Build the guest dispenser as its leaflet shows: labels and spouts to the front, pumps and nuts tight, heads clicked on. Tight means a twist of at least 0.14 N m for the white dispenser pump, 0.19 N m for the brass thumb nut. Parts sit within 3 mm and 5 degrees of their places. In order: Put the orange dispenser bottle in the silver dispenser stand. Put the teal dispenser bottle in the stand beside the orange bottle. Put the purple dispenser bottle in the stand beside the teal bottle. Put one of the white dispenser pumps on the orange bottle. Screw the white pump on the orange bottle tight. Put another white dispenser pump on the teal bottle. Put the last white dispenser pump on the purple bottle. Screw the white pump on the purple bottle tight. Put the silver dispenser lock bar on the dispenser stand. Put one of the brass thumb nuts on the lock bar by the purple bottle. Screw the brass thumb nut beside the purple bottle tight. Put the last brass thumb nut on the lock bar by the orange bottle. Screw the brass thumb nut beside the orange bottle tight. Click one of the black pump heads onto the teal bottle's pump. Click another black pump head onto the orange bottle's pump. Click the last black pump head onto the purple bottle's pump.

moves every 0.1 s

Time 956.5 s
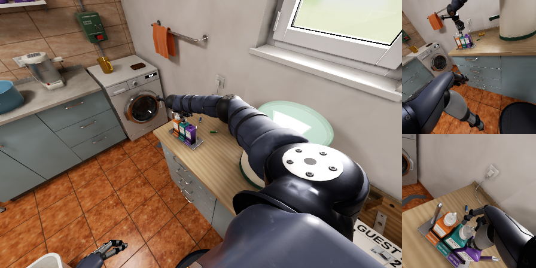C547 R474650426494600503547500588012t496527624i533563625m506544567r490541561l478540555e523575353 L434654257533594507493510401096t515512623i521394624m504394625r487393622l472396602e458626166 E456547

Rt506512500i496489498r500500501
Rt511514499i492487496
Rt512509500i493490497l501500501
hold
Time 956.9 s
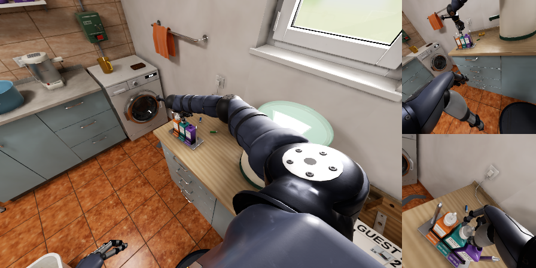C547 R474650426494600503547500588006t500531625i530560625m506544569r490541561l478540555e523575353 L434654257533594507493510401096t515512623i521394624m504394625r487393622l472396602e458626166 E456547

Rt512508499i493490496m500500501r500500501
Rt513509498i493490496
Rt514510497i492490496
Rt514511496i492490495
